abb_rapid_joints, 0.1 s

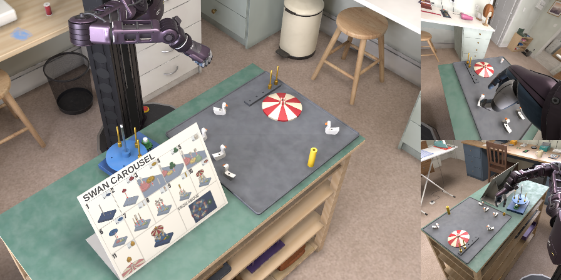R joints 39 112 -35 127 -69 45 -154, 369 -303 1044, -3 33 -94, 100 4 -2, 16, tips 13 19 105, 13 59 106, 5 37 62, -9 34 56, -18 33 50. Torso joints 620. Base. Camera 728 -1684 2197, -16 66 -74, 97 23 0
MoveAbsJ [39.2,111.6,-34.6,126.7,-69.4,45.2,-154.0], vmax, fine, tool0;
g_MoveTo 16.0;
Set_thumb [12.6,19.4,105.0];
Set_index [13.0,59.4,105.5];
Set_middle [5.0,36.8,62.0];
Set_ring [-8.6,33.7,55.7];
Set_little [-18.2,32.7,50.3];
Set_torso [620.5];
Set_base [0.0,0.0,0.0];

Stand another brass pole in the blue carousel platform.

MoveAbsJ [39.5,111.8,-35.1,126.6,-69.1,45.1,-154.6], vmax, fine, tool0;
g_MoveTo 15.9;
Set_thumb [12.7,19.4,105.0];
Set_index [12.9,59.3,105.5];
Set_middle [4.8,36.9,61.8];
Set_ring [-8.6,33.6,55.7];
Set_little [-17.9,32.7,50.3];
Set_base [3.1,15.9,0.5];
